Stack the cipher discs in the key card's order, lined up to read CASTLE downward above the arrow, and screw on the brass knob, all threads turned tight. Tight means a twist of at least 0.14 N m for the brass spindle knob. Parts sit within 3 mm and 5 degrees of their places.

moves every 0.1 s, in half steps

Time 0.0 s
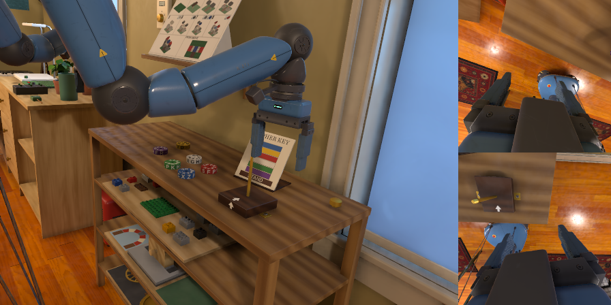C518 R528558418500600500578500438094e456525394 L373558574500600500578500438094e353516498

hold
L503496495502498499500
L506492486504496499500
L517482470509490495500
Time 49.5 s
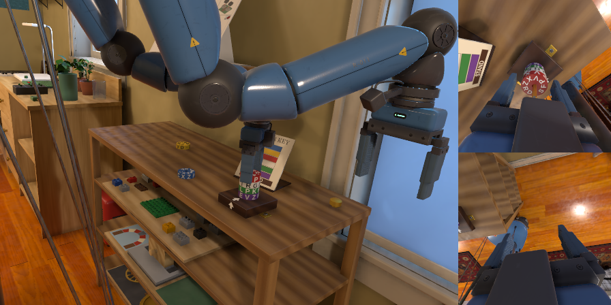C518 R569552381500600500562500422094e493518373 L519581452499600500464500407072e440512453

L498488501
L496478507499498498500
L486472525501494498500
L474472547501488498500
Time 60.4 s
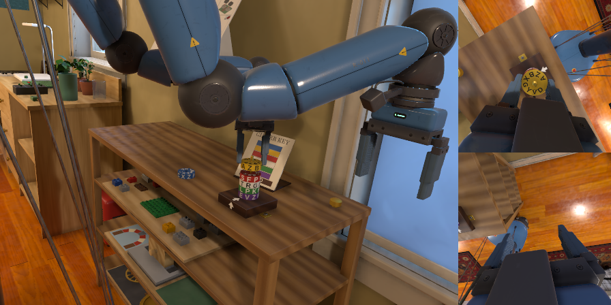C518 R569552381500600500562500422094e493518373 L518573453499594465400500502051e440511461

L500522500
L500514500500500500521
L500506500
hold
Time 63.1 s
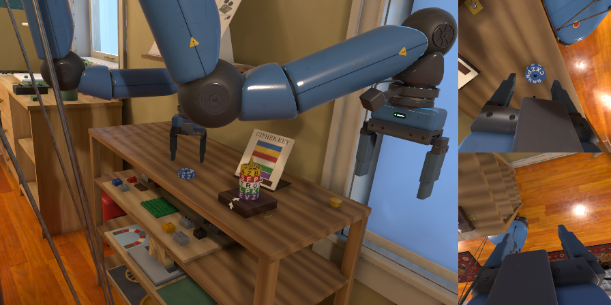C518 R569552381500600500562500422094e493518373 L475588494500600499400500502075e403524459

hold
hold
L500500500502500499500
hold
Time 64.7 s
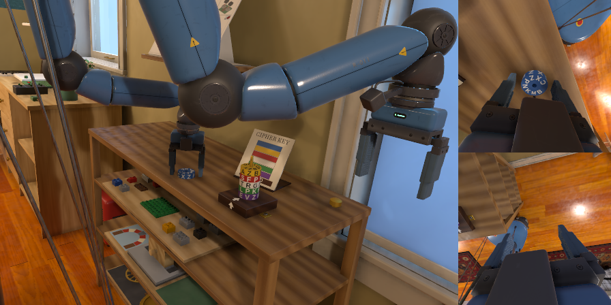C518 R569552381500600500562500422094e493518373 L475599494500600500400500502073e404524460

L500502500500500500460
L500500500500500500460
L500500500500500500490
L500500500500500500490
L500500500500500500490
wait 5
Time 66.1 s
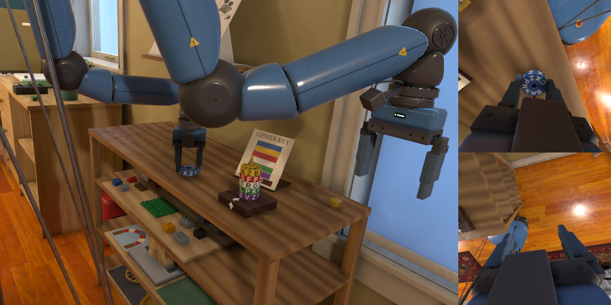C518 R569552381500600500562500422094e493518373 L477595492500600500400500502050e405524460

L551444452
L560440446498498501500
L563440443498498501500
L563442443500496500500
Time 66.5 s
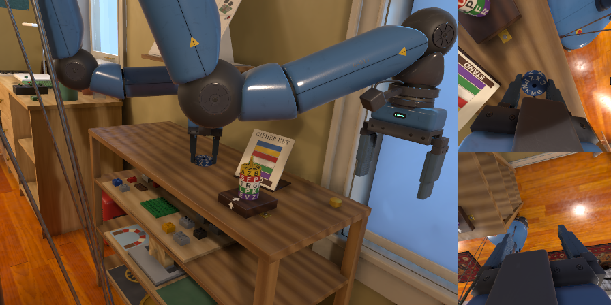C518 R569552381500600500562500422094e493518373 L489582481500600500400500500050e412523460

L562442441
L564444440498498499500
L564444440498498499500
L562444441500496500500
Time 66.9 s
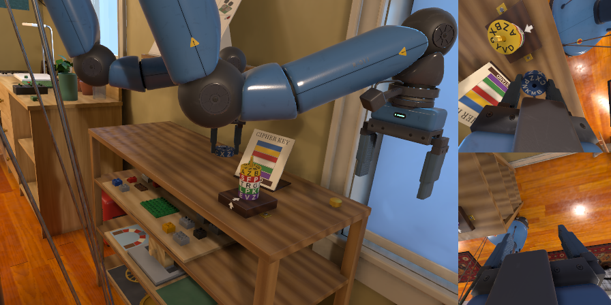C518 R569552381500600500562500422094e493518373 L503570468501600500400501498050e424519458

L559452444
L554466447500498500500
L545482454
L535496461500498500500
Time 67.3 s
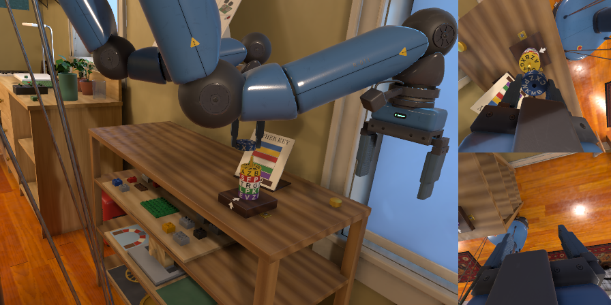C518 R569552381500600500562500422094e493518373 L515562456500600500400500496050e436514455

L522504473
L510506485
hold
L502500499
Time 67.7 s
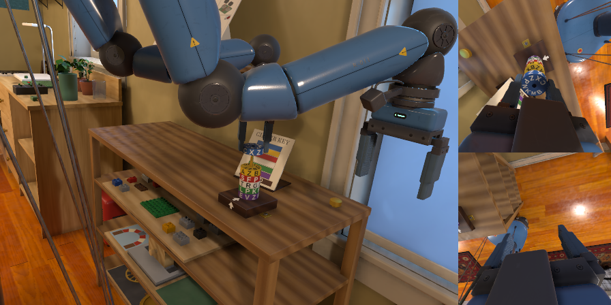C518 R569552381500600500562500422094e493518373 L518563452500600501400500495050e439512453

hold
hold
hold
L498504499
L498510499
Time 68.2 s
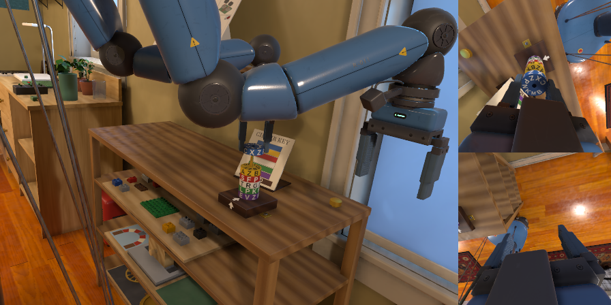C518 R569552381500600500562500422094e493518373 L519563452500600500400500495050e439512453

L498514501
L500518500
L500522500
L500522500
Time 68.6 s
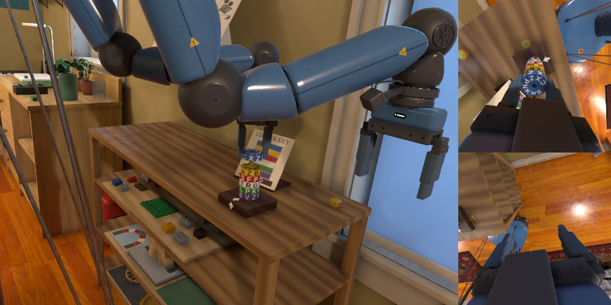C518 R569552381500600500562500422094e493518373 L519568452500600500400500495050e439512453

L500516500
hold
hold
hold
hold
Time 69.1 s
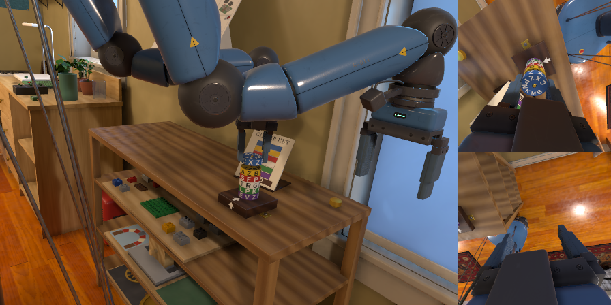C518 R569552381500600500562500422094e493518373 L519570452500600500400500495050e439512453

L500506500
L500514500
L500514500
L500510500500500500522
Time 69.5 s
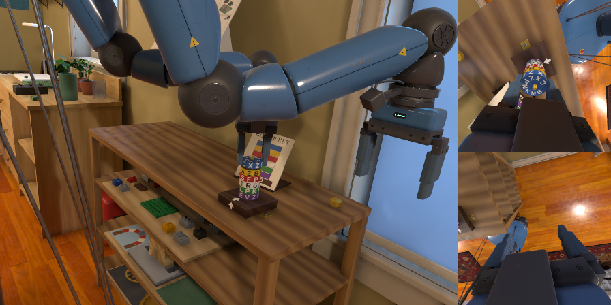C518 R569552381500600500562500422094e493518373 L519572452500600500400500495050e439512453

L500506500
hold
hold
hold
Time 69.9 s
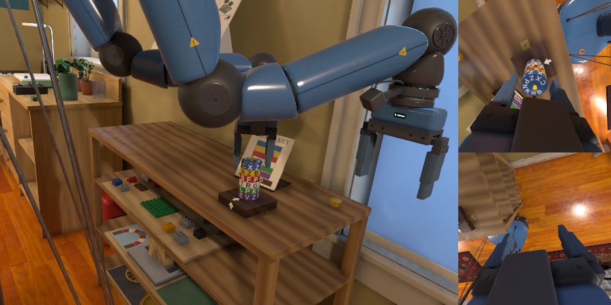C518 R569552381500600500562500422094e493518373 L519573452500600500400500495072e439512453

hold
hold
hold
R501504510502500499500 L498488501
R503510524503498497500 L493476506500498500500
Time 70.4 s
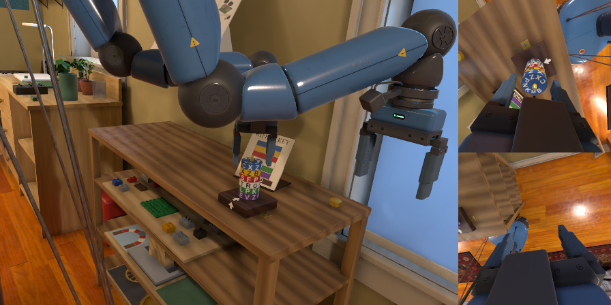C518 R569552383501600501562500422094e493518373 L518571452500600500400500495072e439512453

R504518545507496494500 L483470519500492500500
R508526564510494493500 L469470538498484501500
R509534583512492490500 L452482559498476501500
R510538595513490488500 L442496575500470500500
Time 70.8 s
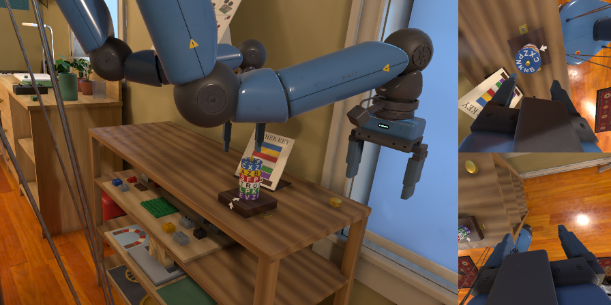C518 R571559398506599508566502425094e491519376 L510566462500600500402500481072e433516456

R512540601515490487500 L435504581500468500500
R513540598515492485500 L434504581500468500500
R513540598515490485500 L434504581501466502500
R513542598515490487500 L435506581501466502500
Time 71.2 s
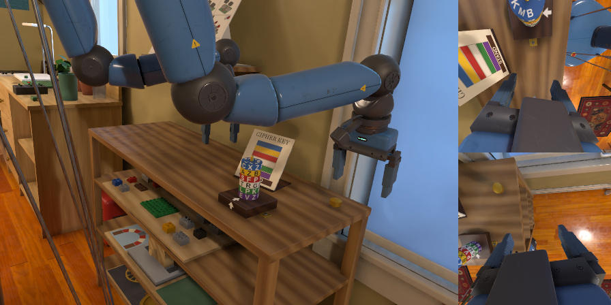C518 R574568420515597520572503431094e490519380 L496567480500600499410500457072e421520461

R513540598515492485500 L436508582500468500500
R513540598515492485464 L436508582502468499500
R511540599515490485500 L434508583502466501500
R513540598515490485500 L435508581501468502500
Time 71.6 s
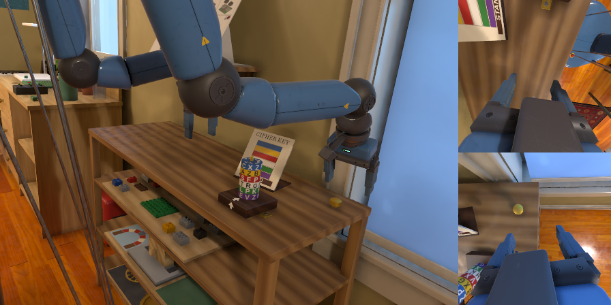C518 R576577441523592531577502436079e492517386 L482569499500600500424500435072e412522463

R512536588513492486500 L443506572500472500500
R510532578511494487500 L449506562501474502500
R507528562509496489500 L460504551501480502500
R507522546506496492500 L469502538500484500500
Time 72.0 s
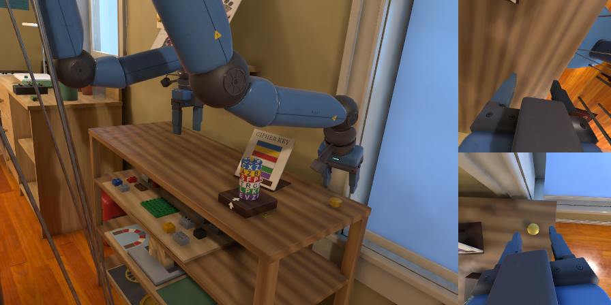C518 R578585457529588538579500439058e495515392 L472570511500600499436499423072e408523465

R506518527505496495500 L478502525502490499500
R502512516 L488502516502494501500
R499508504 L494500508
hold
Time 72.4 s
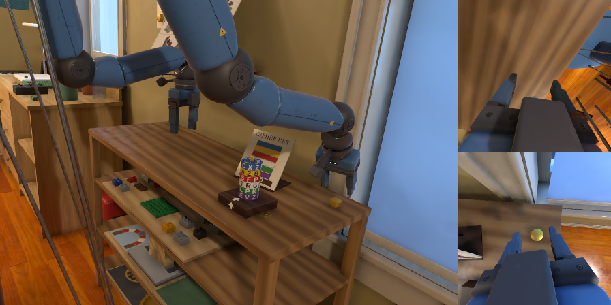C518 R579587460530587540580500440058e497513394 L469570515500600500439500420072e407523465

L499500498500500500500
hold
hold
R500498500 L500498500
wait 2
R502506499
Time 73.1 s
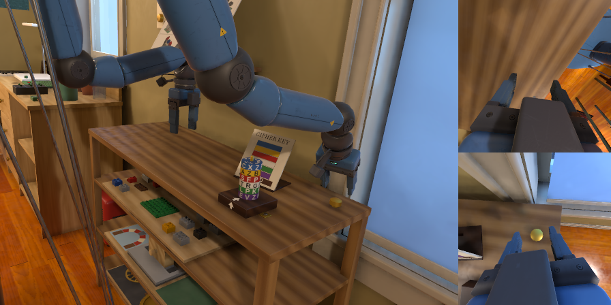C518 R579587460530587540580500440058e497513394 L469570514500600500440500420072e407523465

R502516499
R502528499
R502536501
R501536502
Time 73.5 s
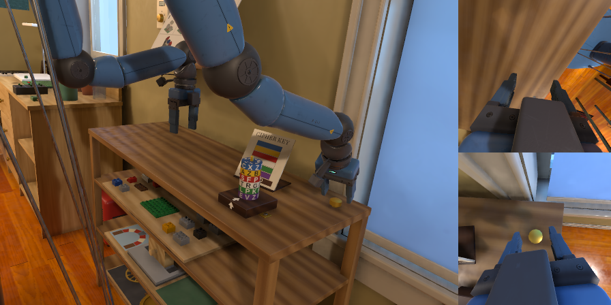C518 R579594460530587540580500440058e500511396 L469570514500600500440500420072e407523465

R500528500
R499518498
R500508500500500500460
R500504500500500500460
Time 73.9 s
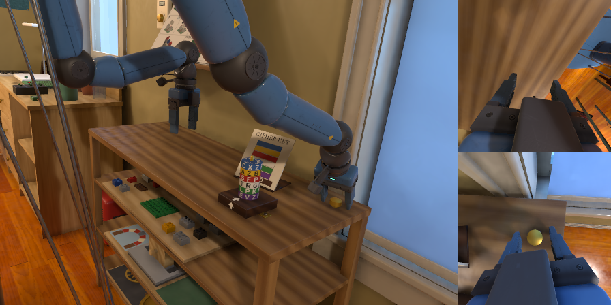C518 R579597460530587540580500440058e503509398 L469570514500600500440500420072e407523465

R500504500500500500460
hold
R500500500500500500460
R500498500500500500464
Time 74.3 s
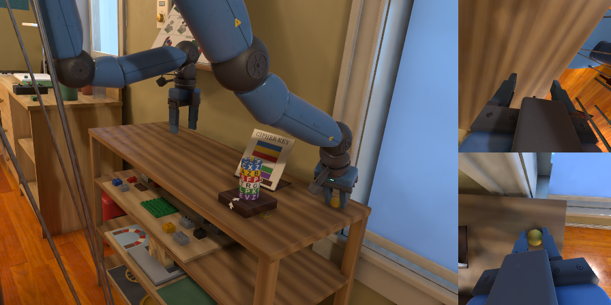C518 R579598460530587540580500440031e503508398 L469570514500600500440500420072e407523465

hold
hold
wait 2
R496488499
R489478499500496500500
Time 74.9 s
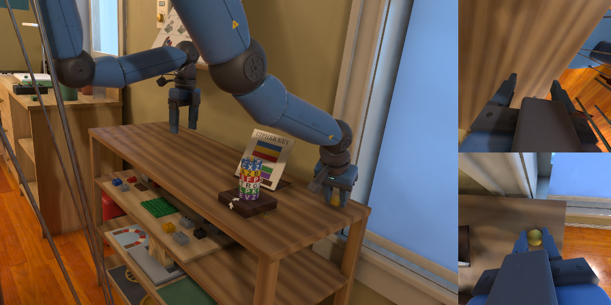C518 R579596460530587540580500441031e502509398 L469570514500600500440500420072e407523465

R470468496498488501500
R450456491498482501500
R430446488496474501500
R418442488496468501500
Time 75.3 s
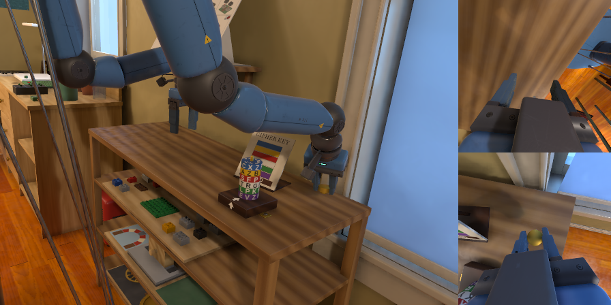C518 R567586458523588542589499454031e491517391 L469570514500600500440500420072e407523465

R411444488499466502500
R409446488499466502500
R410446490499464502500
R410446490501464502500
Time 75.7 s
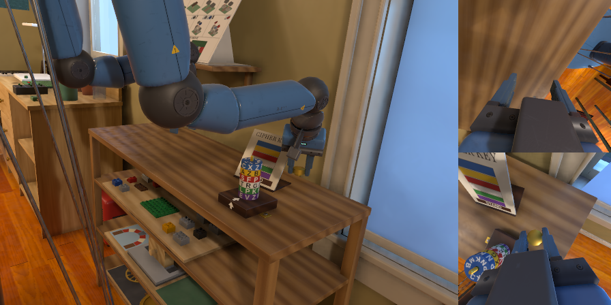C518 R547574455510589545598499479031e478522383 L469570514500600500440500420072e407523465

R409446488502464501500
R410448490502466501500
R415458493502468501500
R426470496504472501500
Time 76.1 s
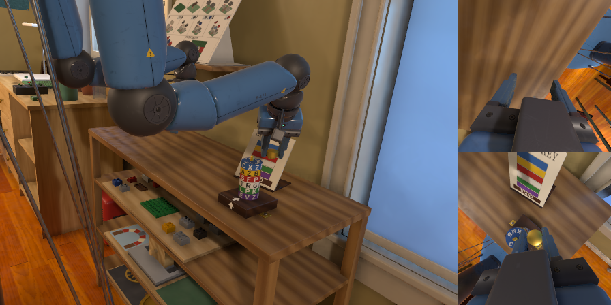C518 R528564453499588548600500503031e468524376 L469570514500600500439500420072e407523465

R438480501504478501500
R451488501502484501500
R467496501502490501500
R480500502502494499500
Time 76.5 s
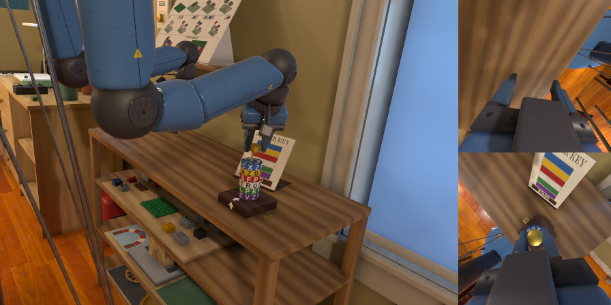C518 R519562453493587549599500513031e463525373 L469570514500600500440500420072e407523465

R492500500500496500500
hold
R500500500
hold
hold
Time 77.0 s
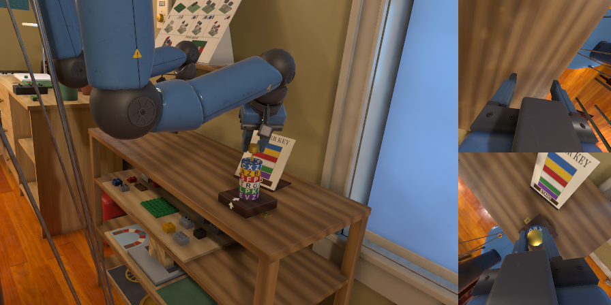C518 R518562453493587549599500515031e463525373 L469570514500600500440500420072e407523465

hold
R500504500
R500508500
R500510500
R500510500
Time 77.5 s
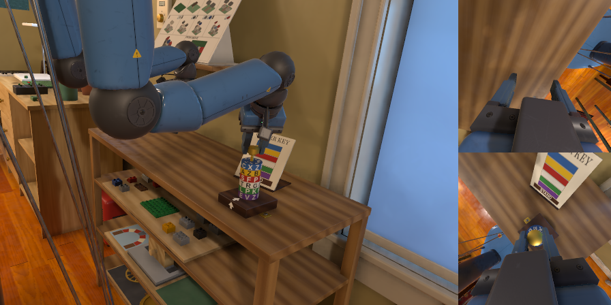C518 R518564453493587549599500515031e463525373 L469570514500600500440500420072e407523465

R500510500
R500510500
hold
hold
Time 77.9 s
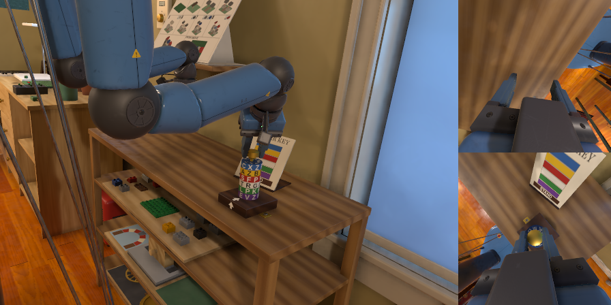C518 R518566453493587549599500515031e463525372 L469570514500600500440500420072e407523465

hold
R499502498
R499504498500500500521
R499504498
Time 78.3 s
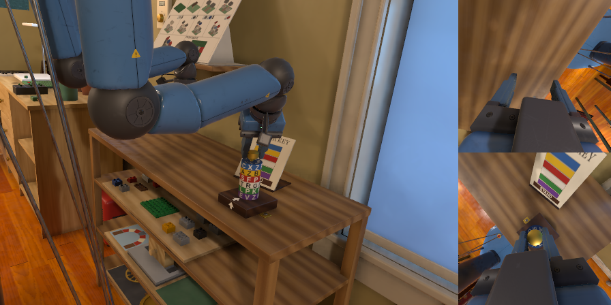C518 R518566454493587549599500515031e463525372 L469570514500600500440500420072e407523465

hold
hold
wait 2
L500500500
hold
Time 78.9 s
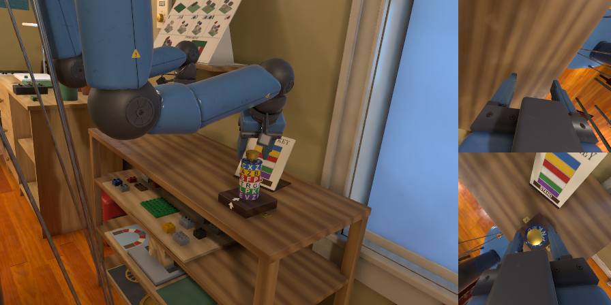C518 R518567453493587549599500515052e463525372 L469570514500600500440500420072e407523465

hold
R500500500495498497500
R500500500488496495500
R500500500481494493500
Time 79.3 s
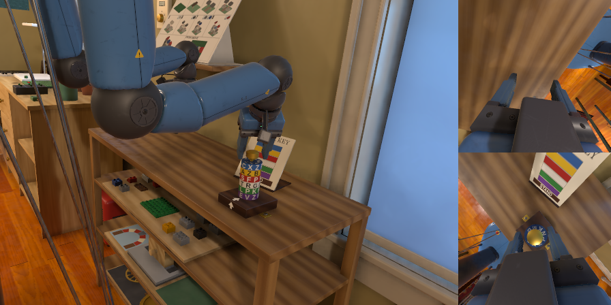C518 R518567453494590544599498517052e464525373 L469570514500600500440500420072e407523465

R501502498475490492500
R499502498471488494500
R500500500471488492500
R499502498471488492500
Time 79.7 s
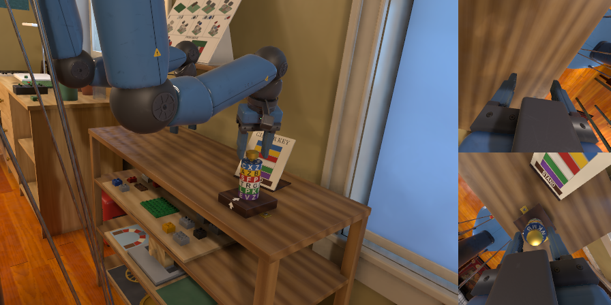C518 R519567453497597523597497526052e468524379 L469570514500600500440500420072e407523465

R499502498471490494500
R499500498472490496500
R499500498476490496500
R501500498484494496500
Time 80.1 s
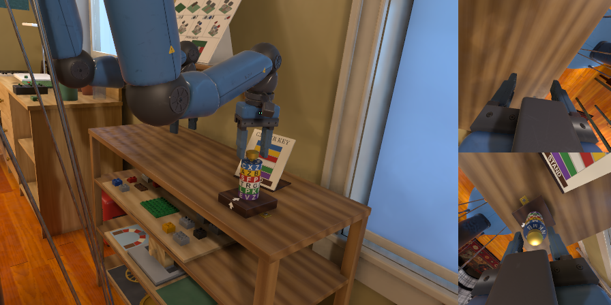C518 R519567453500600504594499533052e472522386 L469570514500600500440500420072e407523465

R502500499491496498460
R500500500496498499460
R499500498496498499460
R498500499498498501460
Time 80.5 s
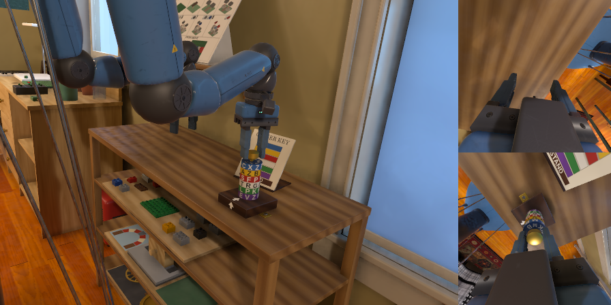C518 R519567452500600500594500535032e473522388 L469570514500600500440500420072e407523465

R498500501500500500466
hold
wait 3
R501500502
R501500502500508500500
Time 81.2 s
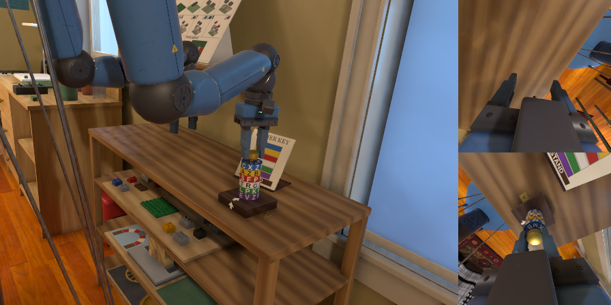C518 R519567452500600500594500535031e473522388 L469570514500600500439500420072e407523465

R501500502500544500500
R501500502500582500500
R501500502500598500500
R501500502502602499500
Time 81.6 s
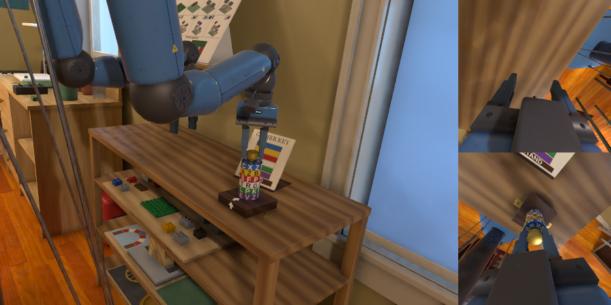C518 R519568452500600500599500485031e473522388 L469570514500600500439500420072e407523465

R501500502502604499500
R501500502500604500500
R501500502500604500500
R501500502502604499500
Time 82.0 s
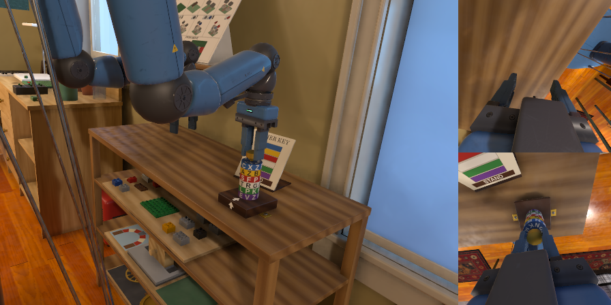C518 R519568452500600500559500419031e473522388 L469570514500600500439500420072e407523465

R501500502502604499500
R501500502502602499500
R501500502502602499500
R501500502502604499500
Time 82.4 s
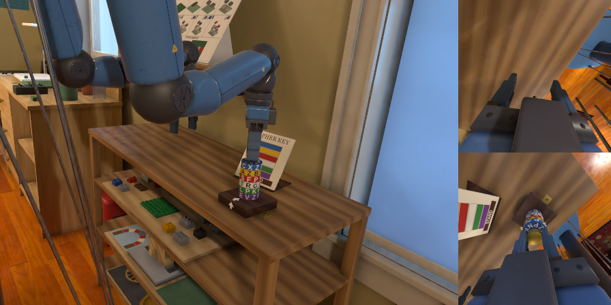C518 R519568452500600500486500401031e473522388 L469570514500600500440500420072e407523465

R499500502502604499500
R499500502502602499500
R501500502502602499500
R501500502502602499500
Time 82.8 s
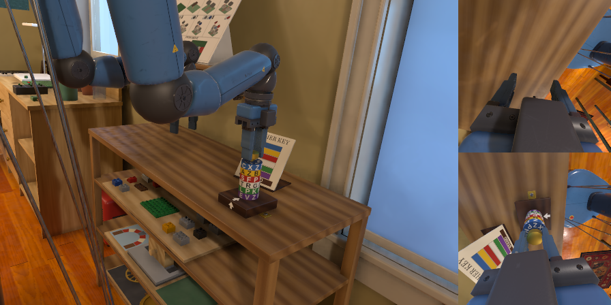C518 R519568452500600500420500440031e473522388 L469570514500600500439500420072e407523465

R501500502502602499500
R501500502502604499500
R501500502502604499500
R501500502502596499510
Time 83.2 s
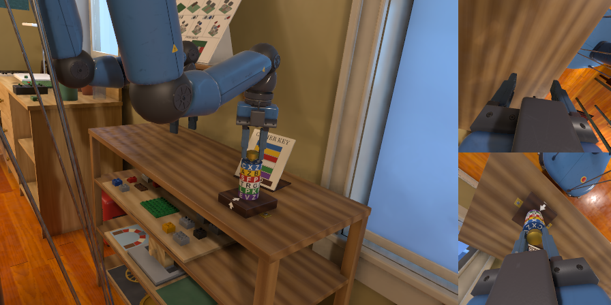C518 R519568452500600500401500513031e473522388 L469570514500600500440500420072e407523465

R501500502500560500500
hold
hold
hold
